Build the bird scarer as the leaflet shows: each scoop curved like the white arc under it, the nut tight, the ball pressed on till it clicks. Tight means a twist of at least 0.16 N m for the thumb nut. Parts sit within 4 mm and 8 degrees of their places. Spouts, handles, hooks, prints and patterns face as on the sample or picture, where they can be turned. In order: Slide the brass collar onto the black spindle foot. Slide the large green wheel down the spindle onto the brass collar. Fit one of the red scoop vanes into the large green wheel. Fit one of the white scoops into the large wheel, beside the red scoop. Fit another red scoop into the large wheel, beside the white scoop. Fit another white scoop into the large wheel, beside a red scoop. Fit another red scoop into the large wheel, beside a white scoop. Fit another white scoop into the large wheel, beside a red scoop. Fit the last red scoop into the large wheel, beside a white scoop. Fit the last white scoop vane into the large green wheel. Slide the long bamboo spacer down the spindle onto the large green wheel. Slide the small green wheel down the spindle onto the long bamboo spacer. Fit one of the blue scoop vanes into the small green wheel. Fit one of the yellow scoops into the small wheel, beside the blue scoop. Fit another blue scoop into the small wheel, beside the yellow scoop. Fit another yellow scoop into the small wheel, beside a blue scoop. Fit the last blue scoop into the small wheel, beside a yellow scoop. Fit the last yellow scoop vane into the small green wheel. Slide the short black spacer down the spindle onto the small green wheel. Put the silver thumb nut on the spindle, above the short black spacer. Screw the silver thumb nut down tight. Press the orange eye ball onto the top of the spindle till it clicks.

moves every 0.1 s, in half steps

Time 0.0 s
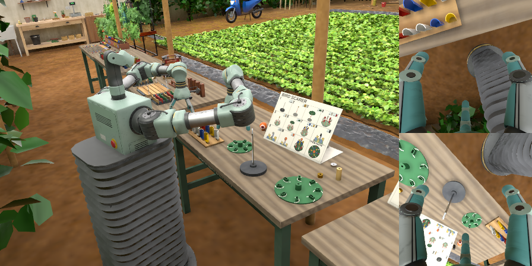C524 R528661622500600500434500575142t500418647i571541647m429541647e528620554 L463670694500600500567500426142t500582647i571459647m429459647e404616732

R496498499 L497498499t500499500i499501500m501500500
R491496499 L497494499t500491500i492505500m508505500
R484496495 L497486499t500488500i490506500m510506500
R472494484501498497500 L496472501t500489500i490505500m510506500
R457496470 L496458501t500492500i491505500m509505500
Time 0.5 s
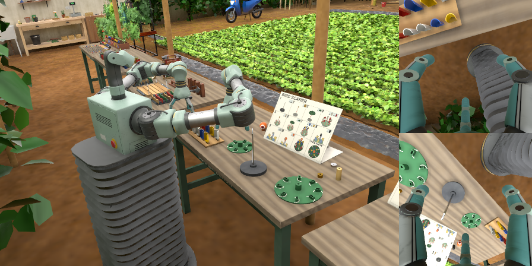C524 R526661621500600500434500575142t500418647i571541647m429541647e528620553 L463668694500600500567500426126t500571647i561465647m439465647e404615732

R443496455 L496454499t500494500i490505500m510506500
R433498444 L496460499t500495500i490506500m510506500
R438498447 L497474499t500495500i491506500m510505500
R452498457 L498486501t500493500i490506500m510506500
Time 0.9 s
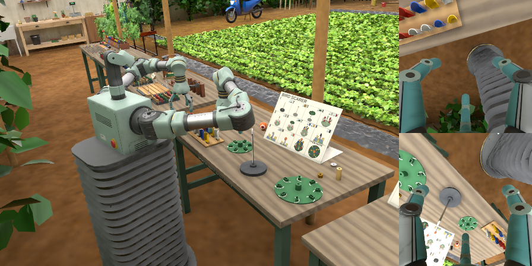C524 R516661613501600501433500574142t500418647i571541647m429541647e527621546 L463662694500600500567500426104t500564647i550471647m450471647e404610731

R470498474 Lt500492500i490506500m510506500
R484498489 Lt500492500i490506500m510506500
Lt500492500i490506500m510506500
Lt500492500i489506500m510506500
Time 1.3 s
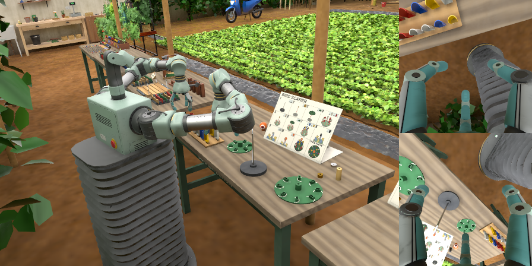C524 R513661610501600500433500575142t500418647i571541647m429541647e526622544 L463661694500600500567500426080t500554647i539478647m461478647e404610731

Lt500491500i489506500m511506500
Lt500489500i490505500m510505500
Lt500488500i495503500m505503500
R496496501 L496496499t500488500i496502500m504502500
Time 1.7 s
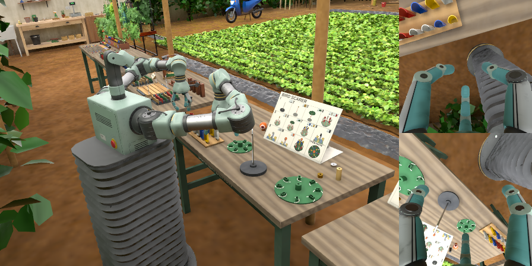C524 R513661610501600500433500574142t500418647i571541647m429541647e526622544 L463661694500600500567500426055t500542647i528484647m472484647e404610731

R494494502 L494496500t500494499i498501499m502501499
Lt500489497i485509494m515509494
R494494500 Lt500496500i499500500m500501500
Lt500491498i490506496m510506496
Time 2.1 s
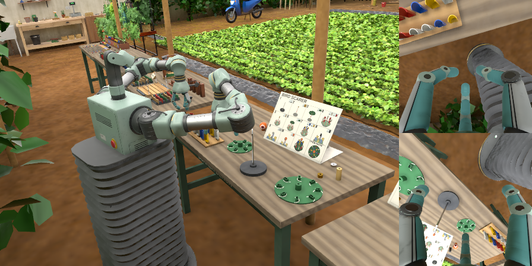C524 R513661610501600500433500574142t500418647i571541647m429541647e526621544 L463661694500600500567500426034t500530645i519489644m481489644e404610731

Lt500500501i507496502m493496502
Lm495497502
hold
B502498495
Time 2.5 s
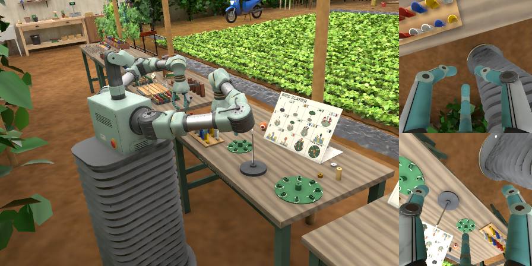C524 R512661610501600500433500574142t500418647i571541647m429541647e526621544 L463661694500600500567500426042t500530646i525486646m475486646e404610731

B504493487
B507488476
Li500500501 B510483467
R504500494 B513478457
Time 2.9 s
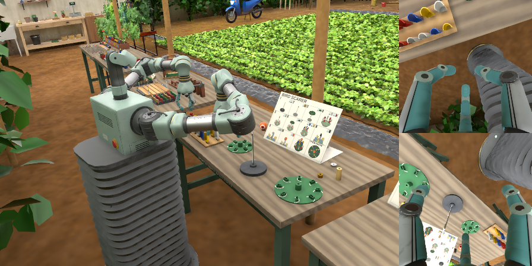C524 R517661602501600500438501578142t500418647i571541647m429541647e527621535 L472661689500600500562500422044t500530646i526485646m474485647e415610729

B516473448
B518468440
B520465433
B521462426
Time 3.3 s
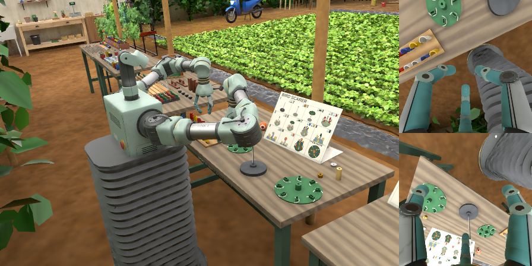C524 R529661578501600500451500587142t500418647i571541647m429541647e528621510 L498661670500600500549500413044t500530646i526485647m474485647e449610719

B522459421
L497496497 B523456417
B524455415
B524454412
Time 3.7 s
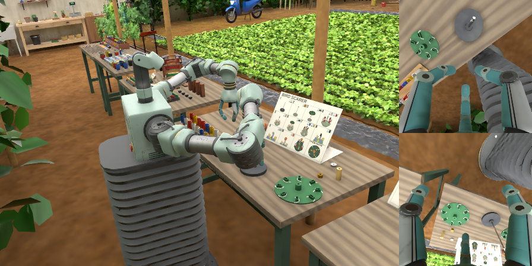C524 R537661540501600500472500596142t500418647i571541647m429541647e521621475 L529661638500600500528500404044t500530646i526485647m474485647e492610697

B524454412
B524454413
L494496500499500498500 B524456415
B523457418
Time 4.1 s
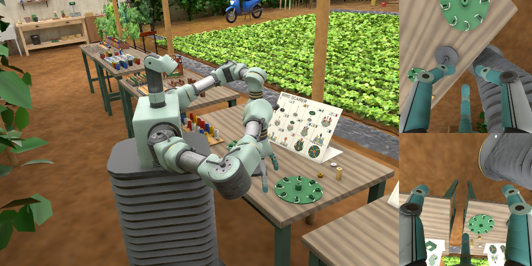C524 R537661499501600500496500600142t500418647i571541647m429541647e505621440 L552661596500600500504500400044t500530646i526485647m474485647e531610662

B522460422
L497498503 B520462428
B519466434
B517470442
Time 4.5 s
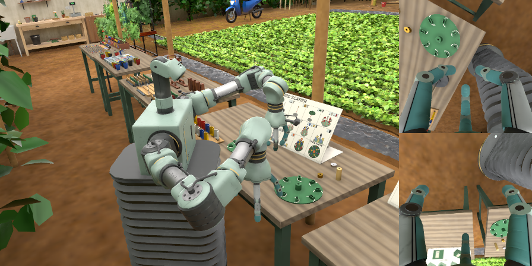C524 R529661466501600500517500599142t500418647i571541647m429541647e485621414 L564661557500600500483500401044t500530646i526485647m474485647e556610627

B515475450
B512479459
B510484468
B507489478
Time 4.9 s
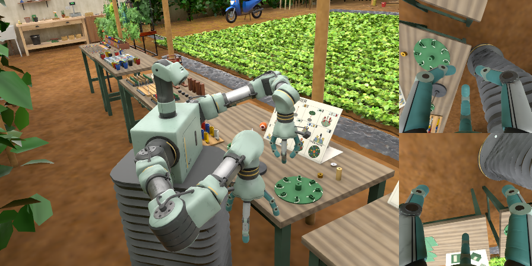C524 R521661447501600500529500596142t500418647i571541647m429541647e472621402 L567661533500600500471500404044t500530646i526485647m474485647e568610604

B504494488
hold
hold
hold
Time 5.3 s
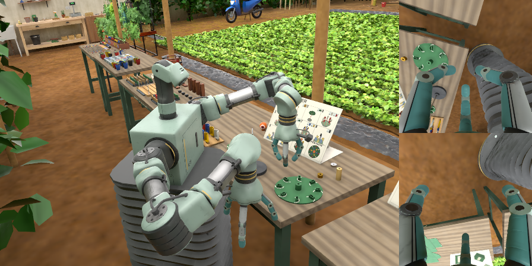C524 R519661444501600500531500595142t500418647i571541647m429541647e469621399 L567661529500600500469500405044t500530646i526485647m474485647e569610600

hold
hold
hold
R499506503e504510501 L499506503e500510500
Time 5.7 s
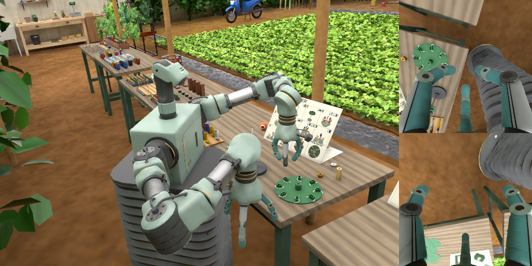C524 R519661444501600500531500595142t500418647i571541647m429541647e469621399 L567661529500600500469500405044t500530646i526485647m474485647e569610599

R497516505e504520501 L497516505e500520500
R497522505e504526501 L497524505e500528500
hold
R499504503
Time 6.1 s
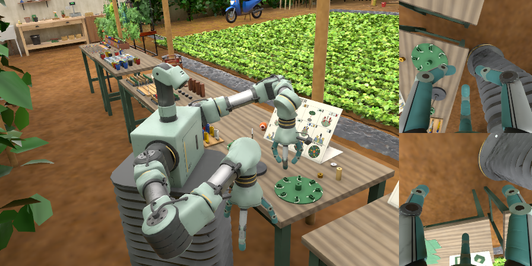C524 R519664444501600500531500595142t500418647i571541647m429541647e469625399 L567664530500600500469500405044t500530646i526485647m474485647e569613600

hold
hold
R499498503
hold
L499500504
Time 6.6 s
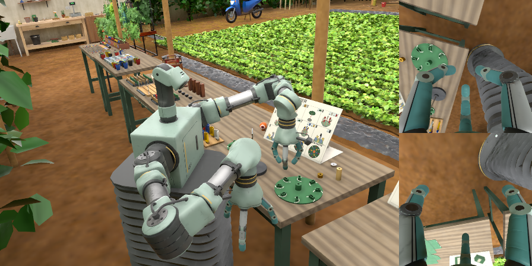C524 R519664444501600500531500595142t500418647i571541647m429541647e469625399 L567664529500600500469500405044t500530646i526485647m474485647e569613600

L505502509
L513504519
L527510537
L542518558
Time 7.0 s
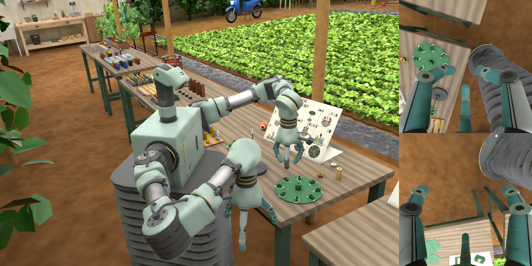C524 R519664444501600500531500595142t500418647i571541647m429541647e469625399 L570666533500600500469500405044t500530646i526485647m474485647e569614602

L557528578
L568538591
L574546598
L577552599
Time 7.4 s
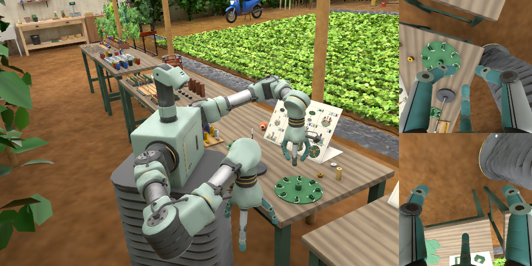C524 R520664444501600500531500595142t500418647i571541647m429541647e469625399 L581672548500600499469500405044t500530646i526485647m474485647e567617615

L576556597
L573558596
L572562597
L571564595
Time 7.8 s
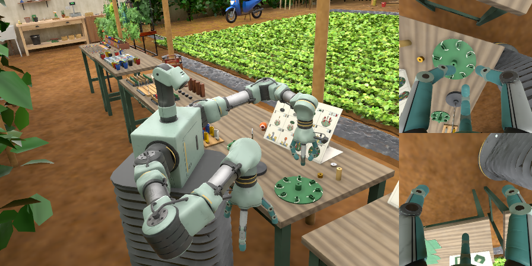C524 R520664444501600500531500595142t500418647i571541647m429541647e469625399 L594683564500600500469499405044t500530646i526485647m474485647e564623627

L571566595
L572566592
L572566592
L572566592
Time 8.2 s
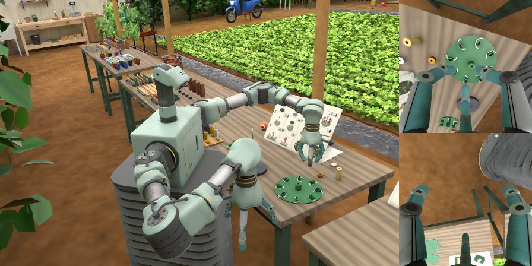C524 R520664445501600500531500595142t500418647i571541647m429541647e469625399 L606694579500600499469499405044t500530646i526485647m474485647e562629634

L570568593
L570566593
L568570591
L567572588
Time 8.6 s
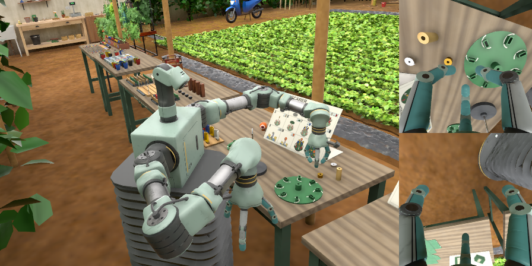C524 R520664445501600500531500595142t500418647i571541647m429541647e469625399 L619707595500600499469499405044t500530646i526485647m474485647e561635635

L556574574
L544572557
L526560536
L512544517
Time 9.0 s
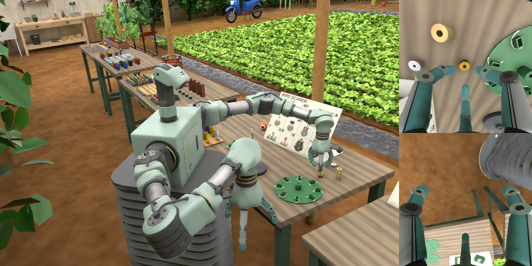C524 R520664445501600499531500595142t500418647i571541647m429541647e469625399 L626719604500600500469499405044t500530646i526485647m474485647e563642632

L502524508
hold
hold
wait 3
L497496499
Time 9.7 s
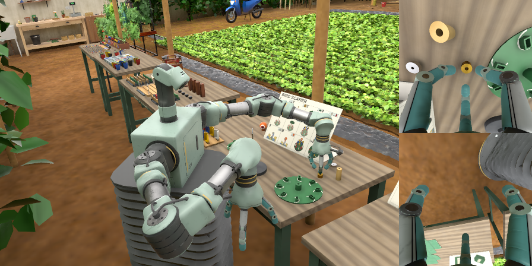C524 R520664445501600499531500595142t500418647i571541647m429541647e469625399 L626721605500600500469500405044t500530646i526485647m474485647e563644631

L497496497
hold
hold
L497496499
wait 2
L497506499
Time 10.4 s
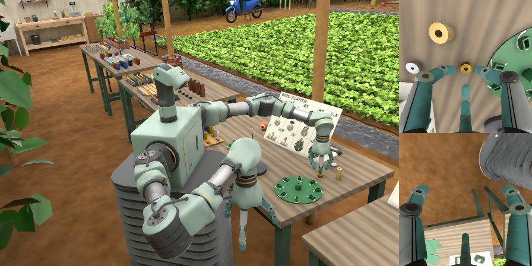C524 R520664445501600499531500595142t500418647i571541647m429541647e469625399 L626721604500600500469500405044t500530646i526485647m474485647e563644631

L497516499501500502500
L497530499
L497536499t500497501i496503500m504502500
L497536499t500496501i495503500m505503500
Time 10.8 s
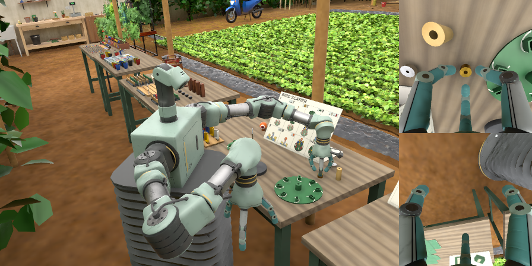C524 R520664445501600499531500595142t500418647i571541647m429541647e469625399 L626725604499600500469500405043t500530646i525485647m475486647e563647629

L496528499t500495500i495503500
L496518499t500494500i495503500m505503500
Lt500494500i495503500m505503500
Lt500494500i495503500m505503500
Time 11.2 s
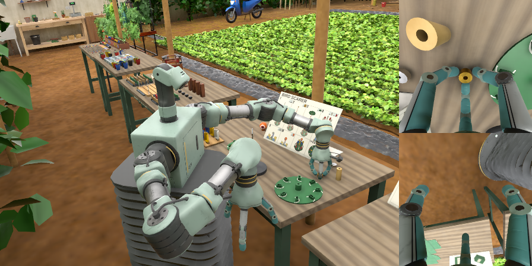C524 R520664445501600499531500595142t500418647i571541647m429541647e469625399 L626729604499600500469500405029t500523647i519489647m481489647e564649629

Lt500494500i495503500m505503500
L498496501t500494500i495503500m505503500
Lt500498499i497501499m502501499
Lt500493496i490506494m510505494
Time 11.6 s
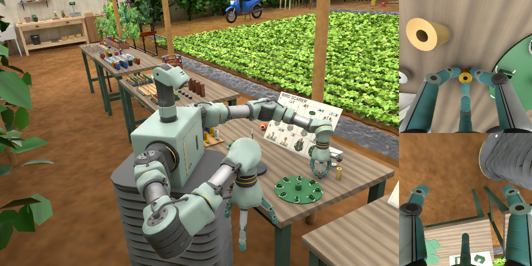C524 R520664445501600500531500595142t500418647i571541647m429541647e469625399 L626729604499600500469500405022t500519648i516490648m484491648e564649628

Lt500487493i483510489m517510489
Lt500483491i479513486m521512486
Li480512488m520511488
L496486499
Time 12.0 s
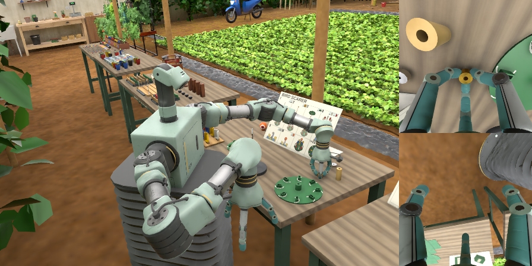C524 R520664445501600499531500595142t500418647i571541647m429541647e469625399 L626730604499600500469500405019t500518646i515491646m485492646e564649628

L494474502502498499500m519511489
L487454504502490499500
L478442509499478498500
L468438512499466498500
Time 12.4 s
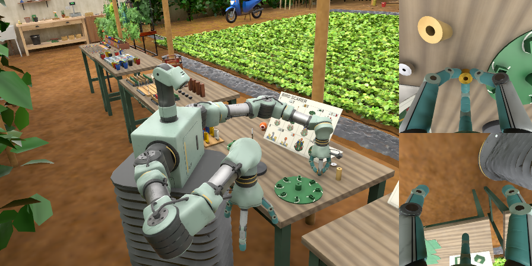C524 R520664445501600500531500595142t500418647i571541647m429541647e469625399 L625724605500600501474501404019t500518646i515491646m485491646e562645632

L461442515500458500500
L456448514500454500500
L454450515500452500500
L452454516500452500500
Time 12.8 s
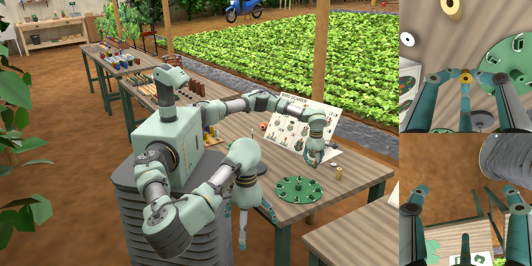C524 R520664445501600500531500595142t500418647i571541647m429541647e469625399 L618715607500600500499500400019t500518646i515491646m485491646e558641641

L451454518500452500500
L449458519500452500500
L449458519500452500500
L449458519500452500500
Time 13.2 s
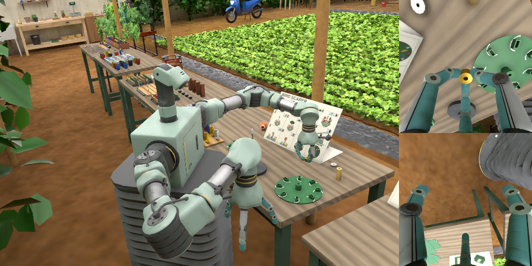C524 R520664445501600500531500595142t500418647i571541647m429541647e469625399 L610708610500600500527500404019t500518646i515491646m485491646e552638649

L449458519500454500500
L451458518500454500500
L449458517498452501500
L449458517498452501500
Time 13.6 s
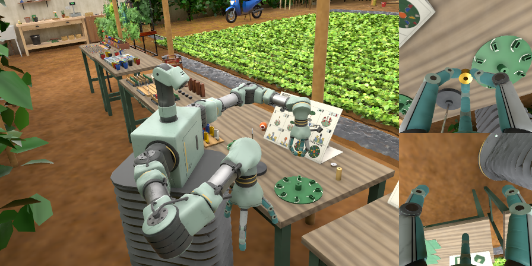C524 R520664445501600499531500595142t500418647i571541647m429541647e469625399 L602702613500600500552500415019t500518646i515491646m485491646e546636656

L449458517500452500500
L449458519500452500500i481513488
L449458519500452500500
L449458519500452500500
